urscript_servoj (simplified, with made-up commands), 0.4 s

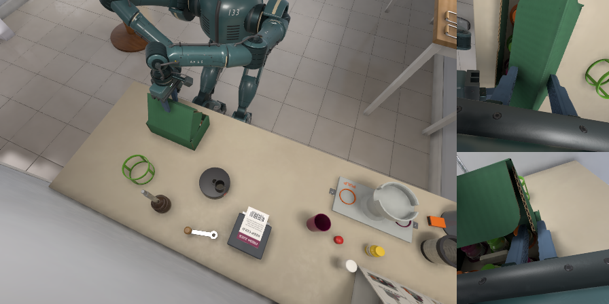R joints 116 23 -128 124 -155 81 126, 530 -97 895, 94 -4 -35, -5 -100 -3, 15. L joints 107 3 -91 56 102 -97 -37, 548 -6 959, 5 -1 -100, 100 0 5, 45. Torso joints 250. Base. Camera 914 384 1612, -38 -16 -91, -41 91 1
right: servoj([2.0183, 0.4001, -2.2414, 2.1587, -2.7003, 1.4065, 2.2012])
right: rq_move(221)
left: servoj([1.8616, 0.0490, -1.5853, 0.9722, 1.7778, -1.6916, -0.6394])
left: rq_move(150)
set_torso([0.250])
set_base([0.000, 0.000, 0.0000])

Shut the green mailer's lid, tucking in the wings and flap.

right: servoj([2.1304, 0.4776, -2.1647, 2.3187, -2.4709, 1.4090, 2.1296])
right: rq_move(222)
left: servoj([1.8618, 0.0725, -1.5912, 1.0312, 1.7587, -1.6623, -0.6088])
left: rq_move(151)
set_torso([0.251])
set_base([0.000, 0.000, 0.0001])
